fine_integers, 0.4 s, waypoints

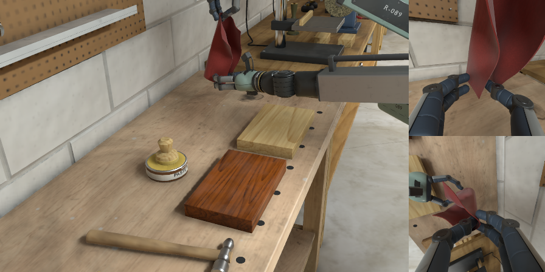R 507 -572 333, 13 -35 -93, 58 -73 36, 0, tips 0 -7 145, 12 6 146, -12 3 146. L 513 -555 147, 37 -91 -17, -93 -37 0, 26, tips 0 22 146, 12 -21 147, -12 -21 147. Camera 969 613 615, -28 -84 -47, -94 34 -5
50668,-57241,33310,26165,8828,158,0,0,-663,14541,1151,602,14646,-1152,253,14622,51337,-55526,14652,16349,-11052,13731,2555,0,2183,14556,1152,-2071,14695,-1151,-2093,14695

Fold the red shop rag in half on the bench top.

50590,-57286,33313,26165,8823,157,13,0,671,13891,1152,-474,14183,-1151,-635,14192,51335,-55534,14622,16291,-11106,13718,1488,0,1684,14556,1151,-1471,14695,-1151,-1493,14695
